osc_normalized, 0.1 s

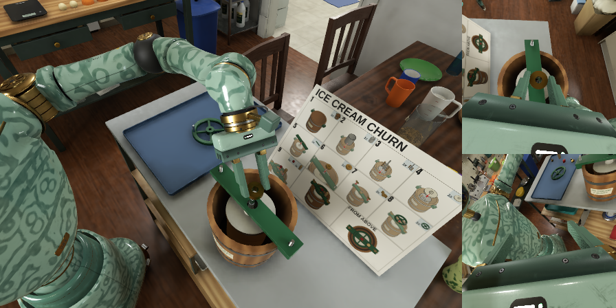R 355 -191 347, -15 82 -55, 93 -7 -37, 110. L 641 81 246, 32 -55 -77, -87 -50 -1, 35. Base. Camera 607 -191 686, -4 62 -78, 99 11 4

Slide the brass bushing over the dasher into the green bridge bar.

[0.000, 0.000, 0.000, 0.000, 0.000, 0.000, -1.00, -0.003, 0.001, -0.046, 0.000, 0.000, 0.000, 1.00, 0.000, 0.000, 0.000]
